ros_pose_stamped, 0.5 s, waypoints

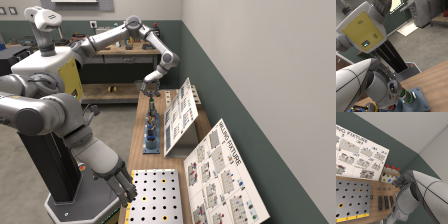R 413 -618 294, 0 0 -100, 81 -59 0, 104, tips 9 -10 133, 25 112 135, 7 113 135, -11 113 131. L 524 85 198, 0 0 -100, 99 12 0, 34, tips 14 -25 134, 25 -75 135, 6 -75 135, -11 -70 131. Base. Camera 524 -953 735, 8 83 -55, 100 -10 0
right_pose: {position: {x: 0.4129, y: -0.6179, z: 0.2939}, orientation: {x: -0.892, y: -0.453, z: 0.000, w: 0.001}}
right_gripper: {position: 0.1037}
right_thumb: {thumb_x: 0.0088, thumb_y: -0.0100, thumb_z: 0.1331}
right_index: {index_x: 0.0249, index_y: 0.1123, index_z: 0.1349}
right_middle: {middle_x: 0.0065, middle_y: 0.1127, middle_z: 0.1353}
right_ring: {ring_x: -0.0114, ring_y: 0.1131, ring_z: 0.1313}
left_pose: {position: {x: 0.5241, y: 0.0850, z: 0.1980}, orientation: {x: -0.662, y: -0.749, z: -0.002, w: 0.002}}
left_gripper: {position: 0.0337}
left_thumb: {thumb_x: 0.0144, thumb_y: -0.0252, thumb_z: 0.1336}
left_index: {index_x: 0.0253, index_y: -0.0752, index_z: 0.1353}
left_middle: {middle_x: 0.0058, middle_y: -0.0749, middle_z: 0.1352}
left_ring: {ring_x: -0.0115, ring_y: -0.0700, ring_z: 0.1312}
base: {forward: 0.0000, left: 0.0000, turn_left: 0.000}

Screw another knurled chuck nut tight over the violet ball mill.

right_pose: {position: {x: 0.4128, y: -0.6179, z: 0.2939}, orientation: {x: -0.892, y: -0.453, z: 0.000, w: 0.001}}
left_pose: {position: {x: 0.5235, y: 0.0844, z: 0.1593}, orientation: {x: -0.662, y: -0.749, z: -0.002, w: 0.001}}
left_gripper: {position: 0.0188}
left_thumb: {thumb_x: 0.0154, thumb_y: -0.0461, thumb_z: 0.1277}
left_index: {index_x: 0.0232, index_y: -0.0619, index_z: 0.1322}
left_middle: {middle_x: 0.0067, middle_y: -0.0676, middle_z: 0.1329}
left_ring: {ring_x: -0.0115, ring_y: -0.0699, ring_z: 0.1312}
base: {forward: -0.0002, left: -0.0001, turn_left: 0.000}
